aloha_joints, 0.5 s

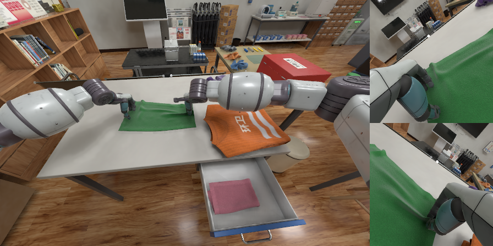R joints 110 41 -96 107 42 -68 76, 770 -85 829, 0 0 -100, 100 3 0, 0, tips 19 44 154, 25 65 155, 6 64 154. L joints 94 56 -75 102 50 -59 44, 799 269 827, -1 0 -100, -99 14 1, 52, tips 22 -22 153, 30 -94 155, 6 -95 154. Torso joints 401. Base. Head -6 49. Camera 225 -8 1349, 66 -6 -75, -10 -100 0
[1.648, 0.979, -1.303, 1.780, 0.880, -1.021, 0.766, 0.44, 0.022, -0.022, 0.153, 0.030, -0.094, 0.155, 0.006, -0.095, 0.154, 1.914, 0.714, -1.668, 1.872, 0.739, -1.194, 1.327, 0.00, 0.019, 0.044, 0.154, 0.025, 0.065, 0.155, 0.006, 0.064, 0.154, 0.401, 0.000, 0.000, 0.000, -0.098, 0.851]

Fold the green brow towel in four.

[1.637, 0.975, -1.304, 1.772, 0.872, -1.011, 0.768, 0.44, 0.021, -0.021, 0.153, 0.030, -0.095, 0.155, 0.006, -0.094, 0.154, 1.914, 0.713, -1.668, 1.870, 0.739, -1.194, 1.326, 0.00, 0.024, 0.074, 0.142, 0.029, 0.044, 0.146, 0.007, 0.057, 0.150, 0.401, 0.000, 0.000, 0.000, -0.099, 0.852]
